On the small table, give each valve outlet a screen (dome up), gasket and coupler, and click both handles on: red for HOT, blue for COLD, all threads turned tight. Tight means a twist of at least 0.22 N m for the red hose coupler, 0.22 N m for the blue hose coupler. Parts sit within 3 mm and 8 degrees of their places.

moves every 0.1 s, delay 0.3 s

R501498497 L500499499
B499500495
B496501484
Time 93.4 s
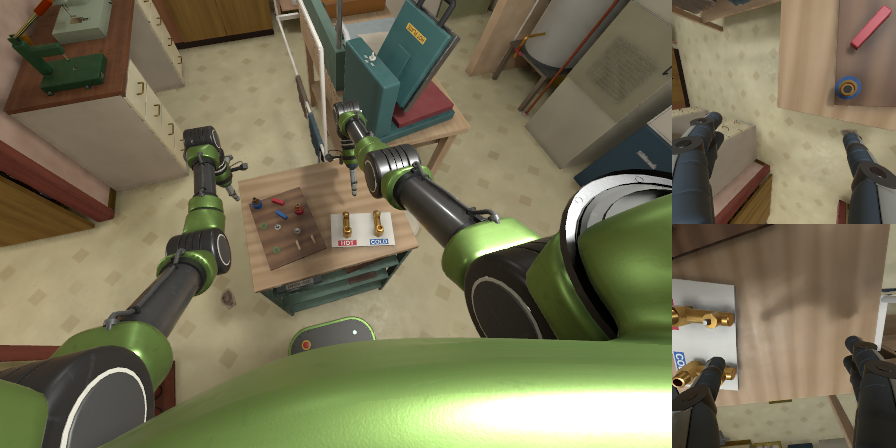C564 R512696395500600500477500597126t500425646i512574647m488574647e529610333 L405691389489588547520548415126t500575645i512426647m488426647e428628293

B492502468
B489502452
L503497497 B486502441
B484503434
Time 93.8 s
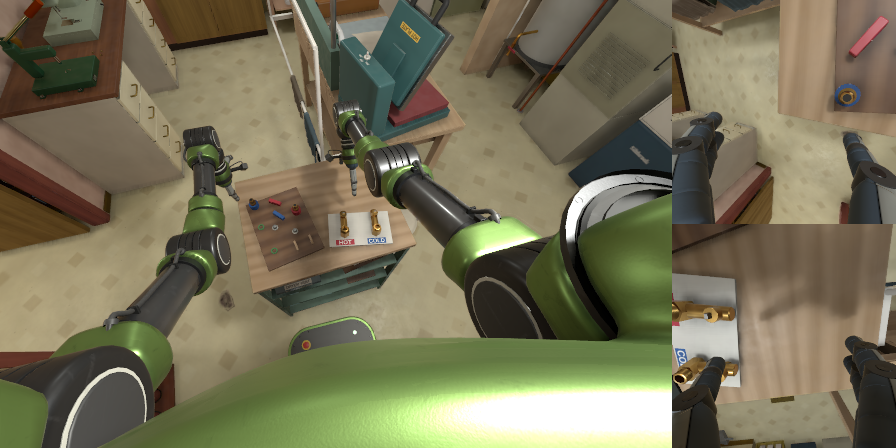C564 R512696395500600500477501597126t500425646i512574647m488574647e530609333 L405691389489588546520548414126t500575645i512426647m488426647e428628293

B484504430
B485504431
B486503437
L498500499 B487503446
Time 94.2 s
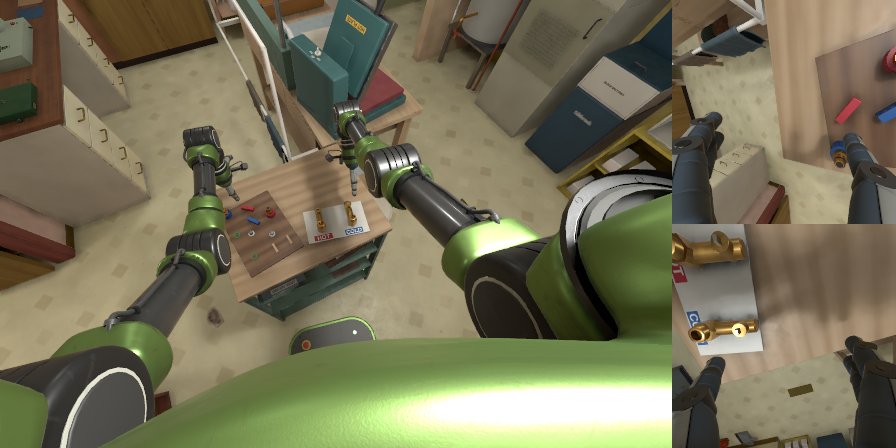C564 R512696395500600500477500597126t500425646i512574647m488574647e528609333 L405690389489588547520548415126t500575645i512426647m488426647e427628293

B490502458
B494501474
B498500489
hold
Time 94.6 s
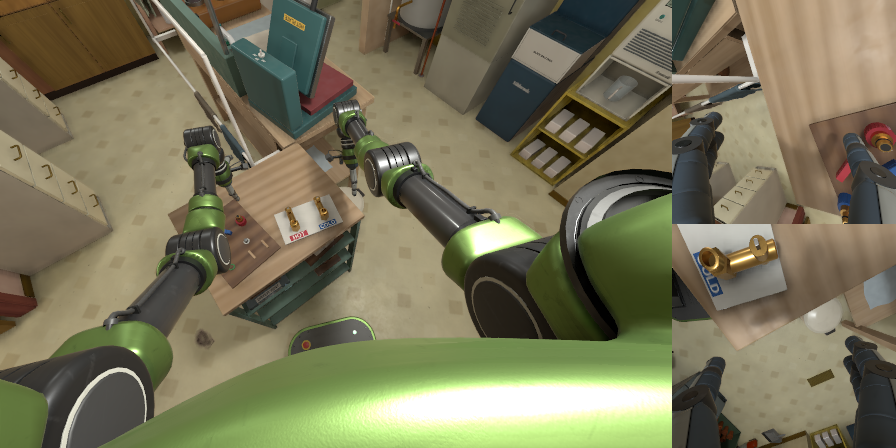C564 R512696395500600500477500597126t500425646i512574647m488574647e529609334 L405690389489588546520548414126t500575645i512426647m488426647e427628294

hold
hold
hold
hold
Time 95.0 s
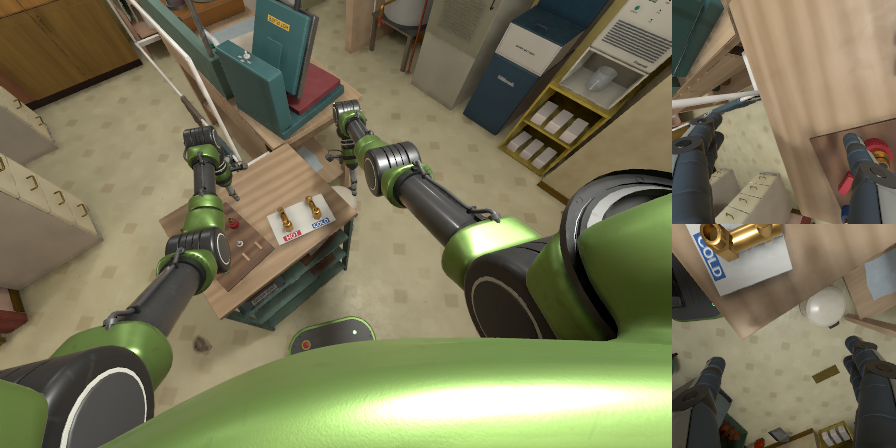C564 R512696395500600500477500597126t500425646i512574647m488574647e529609334 L405691389489588546520548414126t500575645i512426647m488426647e428628294

hold
hold
hold
hold
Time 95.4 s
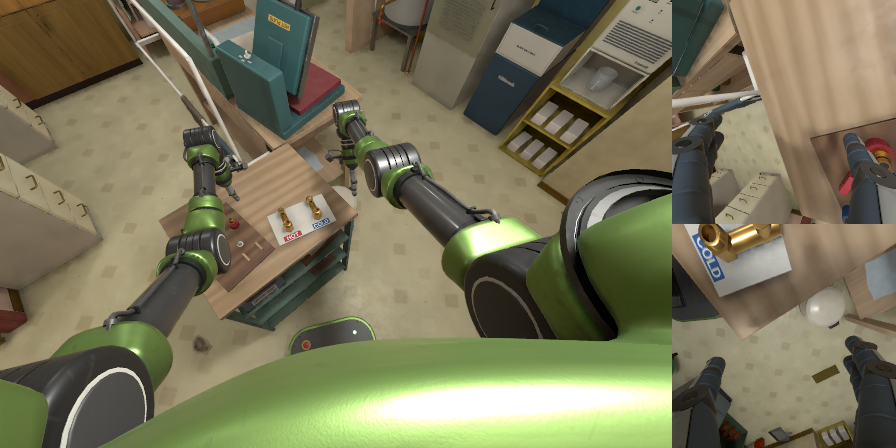C564 R512696395500600500477500597126t500425646i512574647m488574647e529609334 L405690389489588547520548415126t500575645i512426647m488426647e428628293

hold
hold
hold
hold
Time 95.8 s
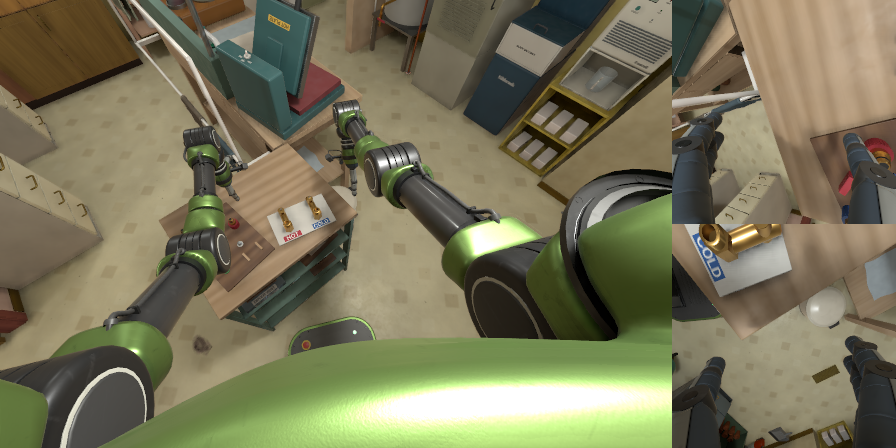C564 R512696395500600500477500597126t500425646i512574647m488574647e529609333 L405691389489588546520548414126t500575645i512426647m488426647e428628293

hold
R506496501501501500500 L499500494500502501500t500495500i500505500m500505500
R513493506502503500500 L497501489499504503500t500488500i500512500m500512500
R525489513503506501500 L495503479498509505500t500488500i500512500m500512500
R536486519504508501500 L493504470496513507500t500489500i500511500m500511500
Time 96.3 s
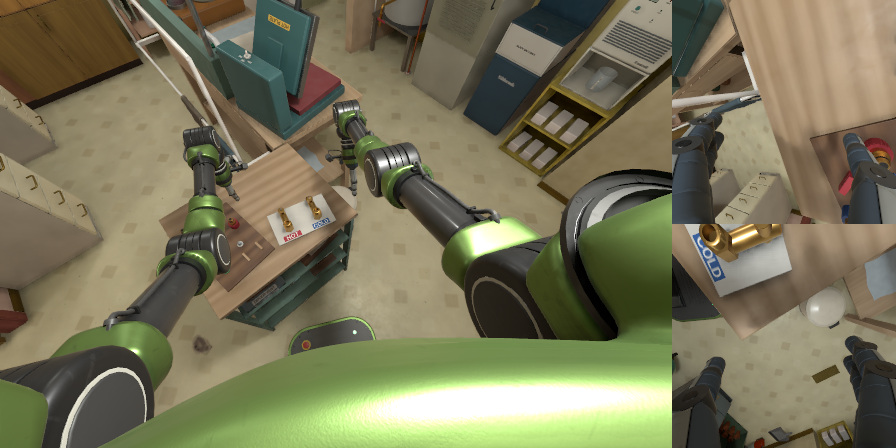C564 R512696395500600500477500597126t500425646i512574647m488574647e529609334 L405690389489588547520548414126t500575645i512426647m488426647e428628293

R544484522504509501500 L492505463495517509500t500489500i500511500m500511500
R547482523505509501500 L491505461493519510500t500489500i500511500m500511500
R549482522505510501500 L490506461492520510500t500489500i500511500m500511500
R548482520505510500500 L490506462492520509500t500489500i500511499m500511499
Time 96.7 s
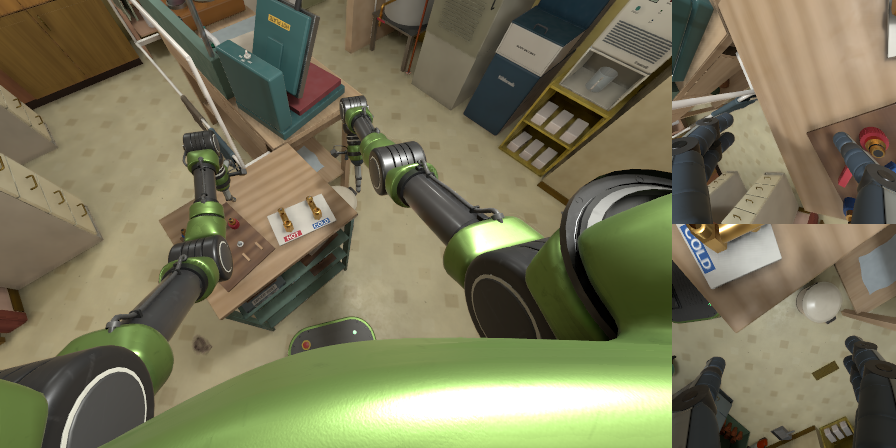C564 R520693400499600503483497599126t500425646i512574647m488574647e535607336 L403692383489588545509546412105t500561646i512440647m488440647e429633287

R541485516504508500500 L490506463491521508500t500489496i500511495m500511495
R531488511503506500500 L490506464490521507500t500489491i500512490m500512490
R519492505 L490505465490521506500t500488485i500513485m500513485
L490505465490521505500t500489487i500511488m500511488
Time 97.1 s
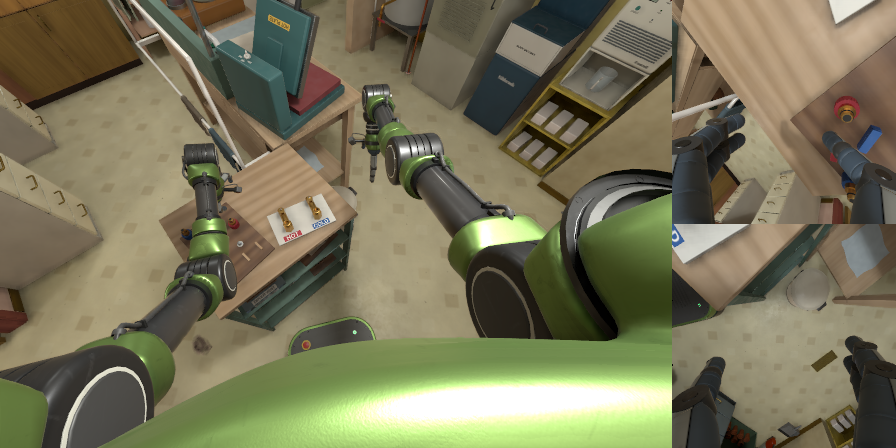C564 R534688408499600508494492599126t500425646i512574647m488574647e543604339 L400694371489591541484539409078t500548646i512453646m488453646e430639279

R503497498 L491505465489521504500t500489492i500511493m500511493
L491505466489521503500t500489496i500510497m500510497
L491506466488521502500t500490498i500508499m500508499
L491506466488521501500t500494500
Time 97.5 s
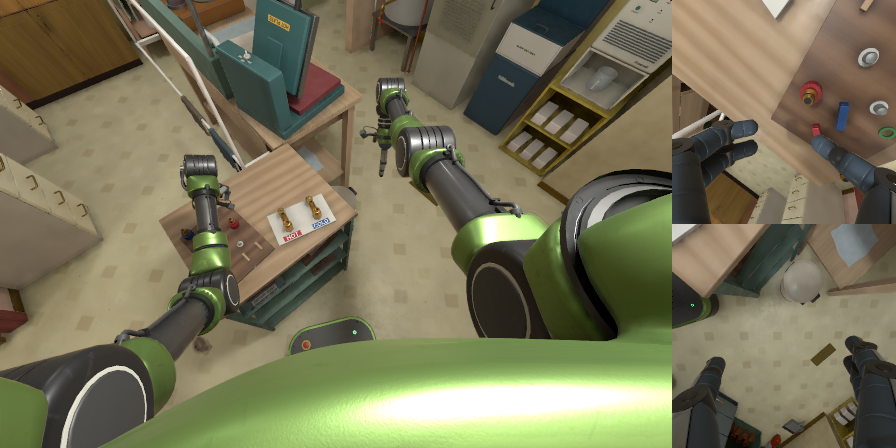C564 R541686411499600510498490599126t500425646i512574647m488574647e545602340 L397696360492594533461528412048t500533632i512469632m488469632e431643272

L490507466488520500500t500495500i500505500m500505500
L490507465488520498500t500497499i500502499m500502499
L490509465488520497500t500489494i500508497m500508497
L490511465488520496500t500497498i500502499m500502499
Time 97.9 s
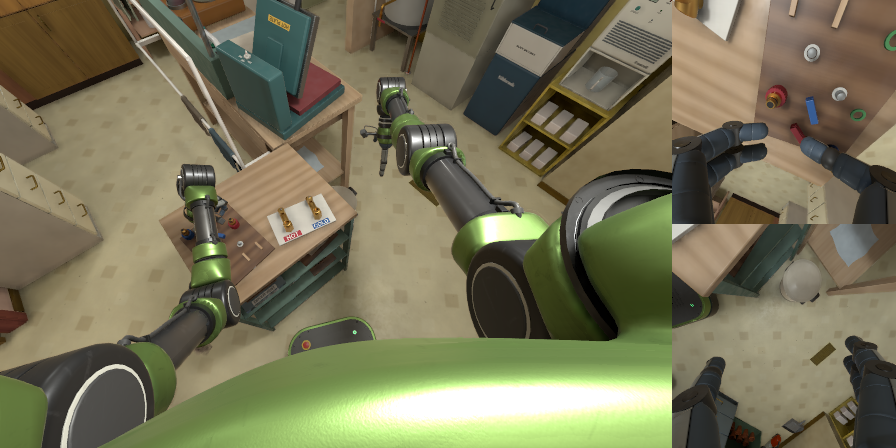C564 R541686411499600510498490599126t500425646i512574647m488574647e545601341 L394698349497597522441516421029t500523630i512478630m488478630e431645267

L491513470490516497500t500491496i500507498m500507498
L493514476493512498500t500504503i500498502m500498502
L496513484t500504503
L498510491
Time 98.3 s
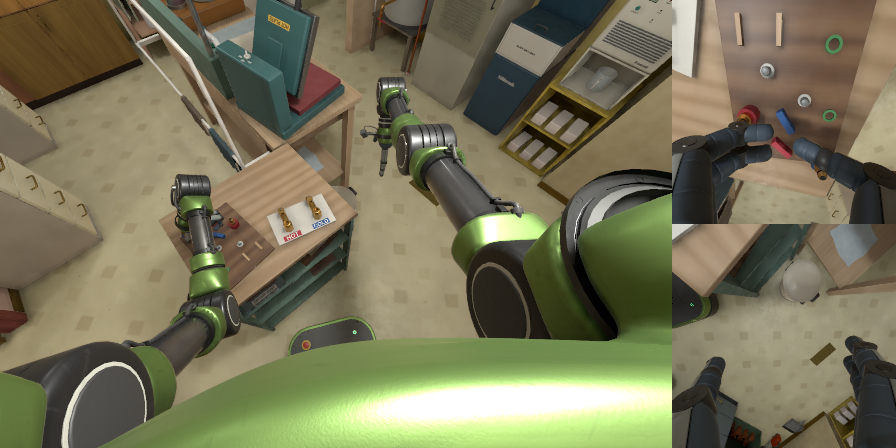C564 R541686411499600510498490599126t500425646i512574647m488574647e545601341 L391701338503600509425509434017t500516626i512483629m488483629e431647262

L500507496
L500505498
hold
hold
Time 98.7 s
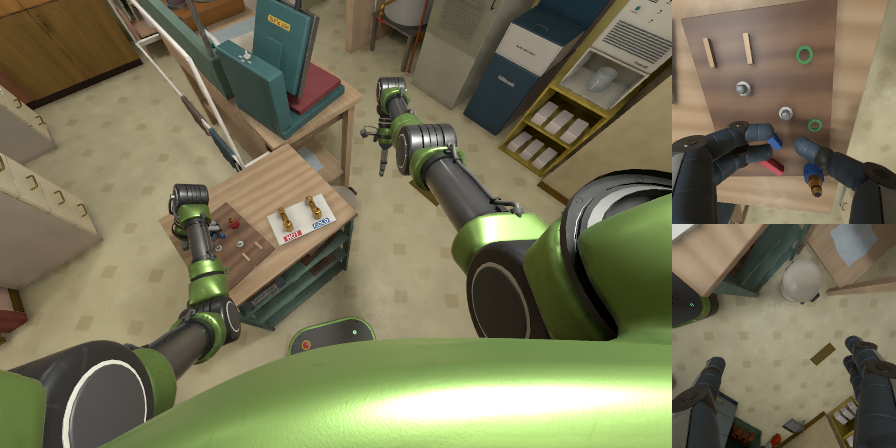C564 R541686411499600510498490599126t500425646i512574647m488574647e545601341 L390705333505600504421507440021t500519629i512481630m488481630e431647260

hold
hold
hold
hold
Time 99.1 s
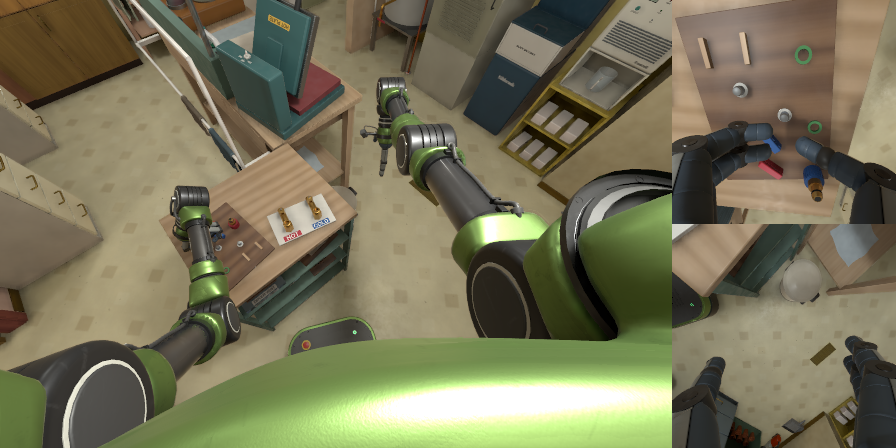C564 R541686411499600510498490599126t500425646i512574647m488574647e545601341 L390706333505600504420507440022t500520629i512481631m488481631e431648260

hold
hold
L501499498
hold
hold
L500499499
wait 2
L500503499500500499500
L500508499
L500517499
L500524500
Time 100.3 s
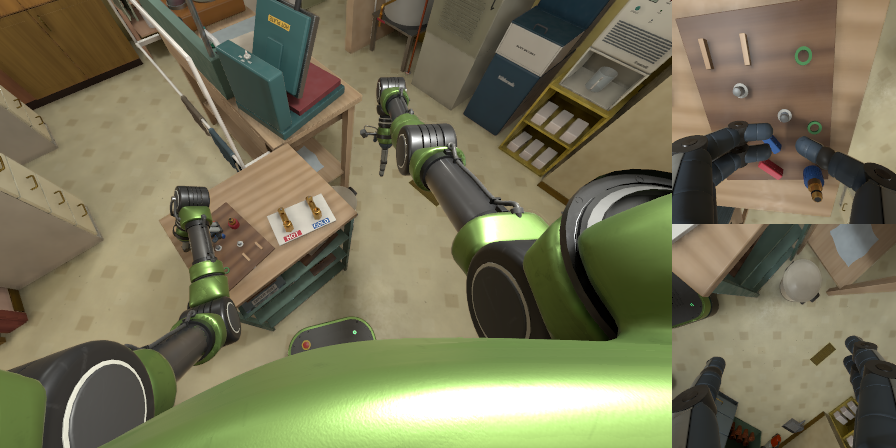C564 R541686411499600510498490599126t500425646i512574647m488574647e545601341 L390706333505600504420507440022t500520629i512481631m488481631e431648260

L500529500
L500531500
L500528500
L500524500
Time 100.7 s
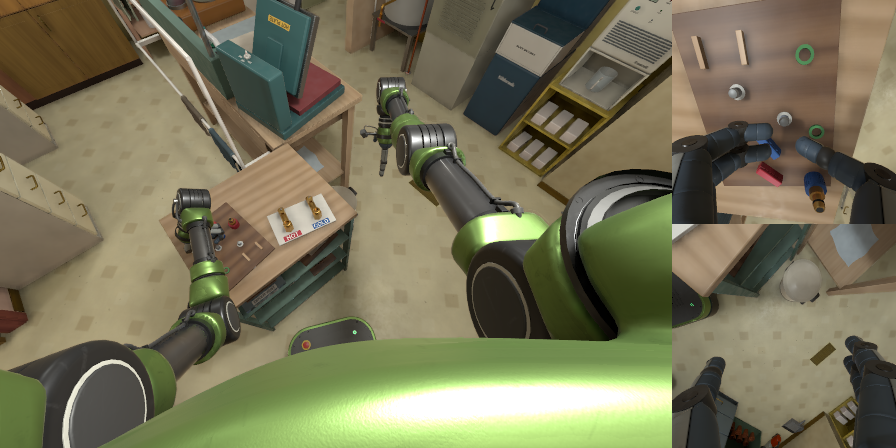C564 R541686411499600510498490599126t500425646i512574647m488574647e545601341 L390712333506600504421507440022t500520629i512481631m488481631e431647261

L500517499
L500512499
L500507499
L500505499
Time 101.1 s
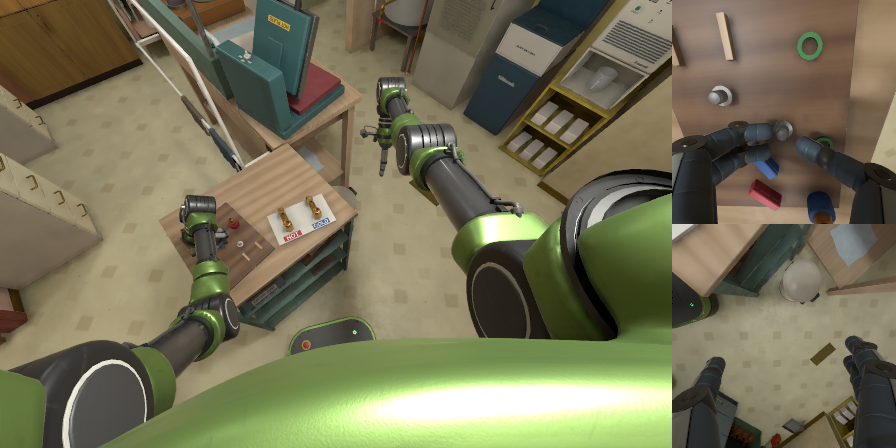C564 R541686411499600510498490599126t500425646i512574647m488574647e545601341 L390720334506600504421507440022t500520629i512481631m488481631e431647262

hold
hold
hold
hold
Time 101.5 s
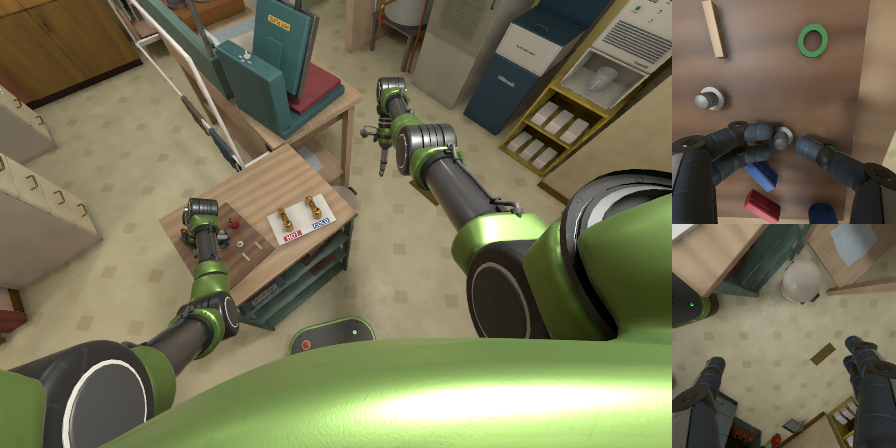C564 R541686411499600510498490599126t500425646i512574647m488574647e545601341 L390723334506600504421507440022t500520629i512481631m488481631e430646263

Lt500495500i500505500m500505500
hold
Li500505500m500505500
Lt500495500i500505500m500505500
Lt500495500i500505500m500505500
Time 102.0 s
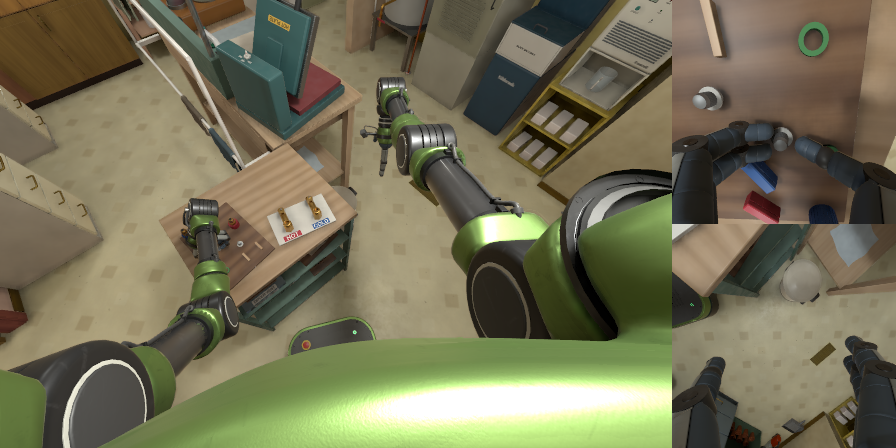C564 R541686411499600510498490599126t500425646i512574647m488574647e545601341 L390724334506600504421507440016t500517629i512484631m488484631e430646263

Li500505500m500505500
Lt500495500i500505500m500505500
Lt500499499i500501499m500501499
Lt500497498i500502498m500501498
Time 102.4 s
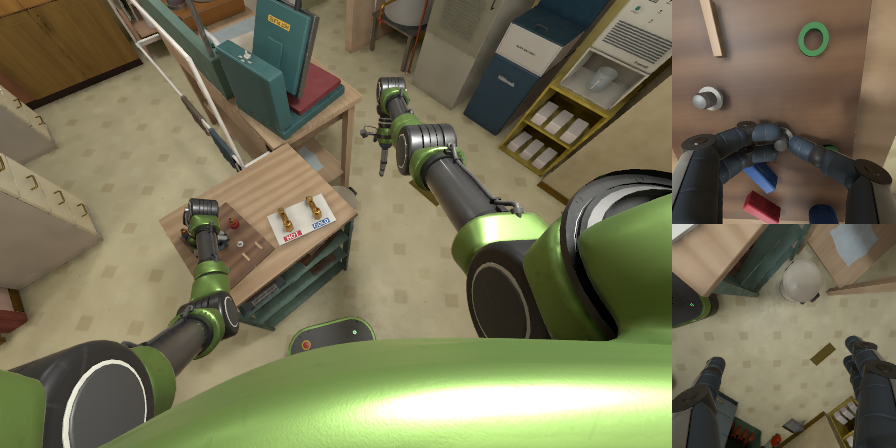C564 R541686411499600510498490599126t500425646i512574647m488574647e545601341 L390724334506600504421507440006t500512629i512489631m488489631e430646263

Lt500497497m500502498
Lt500496498i500503499
Lm500503499
hold
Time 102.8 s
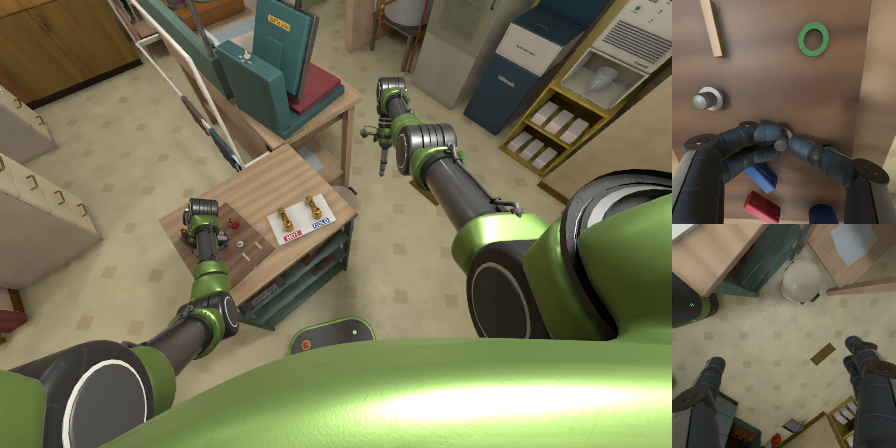C564 R541686411499600510498490599126t500425646i512574647m488574647e545601341 L390724334506600504421507440005t500511629i512489630m488489630e430646263

hold
L500494499
L501488499
L506479501500501500500
L514473503500502500500
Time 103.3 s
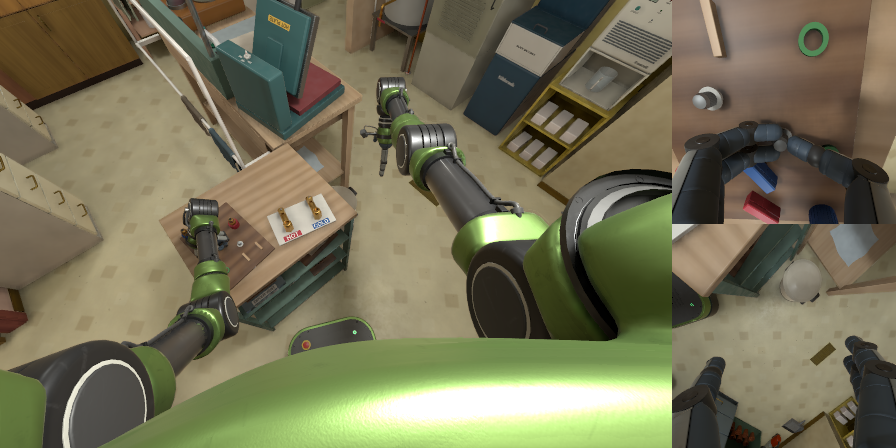C564 R541686411499600510498490599126t500425646i512574647m488574647e545601341 L390723334506600504421507440005t500511629i512490631m488490630e430646263

L528471509500504500500
L542472515500506500500
L556475521499508500500
L564479524499510500500
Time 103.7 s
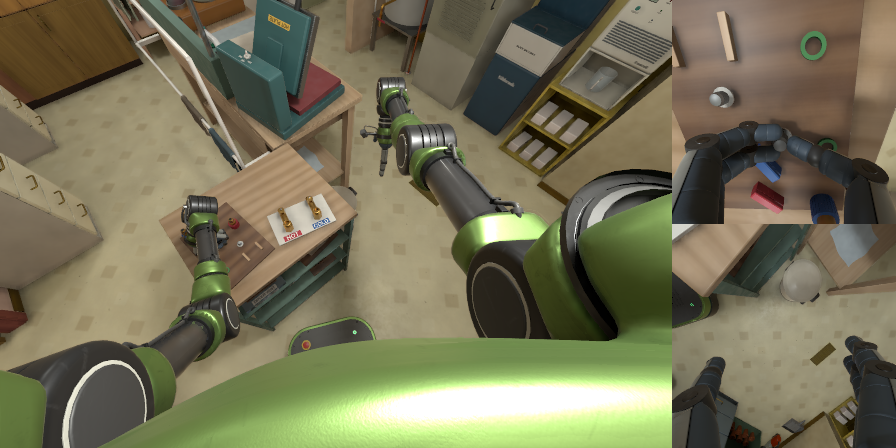C564 R541686411499600510498490599126t500425646i512574647m488574647e545601341 L392717334506600504420507441004t500510629i512490631m488490630e432647261

L568483525499511500500
L570486526500511500500
L570488525500512500500
L571489525500512499500
